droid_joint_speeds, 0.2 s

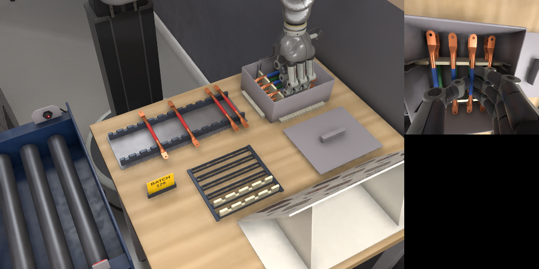R joints -26 46 11 105 -37 30 53, 537 304 897, 14 0 -99, 99 -2 14, 4, tips 0 -14 175, 30 12 178, 0 12 178, -30 12 178. Torso joints 863. Base. Camera 1222 -352 1714, -58 30 -75, 47 88 -1

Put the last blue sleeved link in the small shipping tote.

[0.00, 0.01, 0.00, 0.00, 0.00, 0.00, 0.00, 1.00, 0.000, -0.055, 0.023, 0.000, 0.035, 0.014, 0.000, 0.035, 0.014, 0.000, 0.035, 0.014, 0.000, 0.000, 0.000, 0.00]
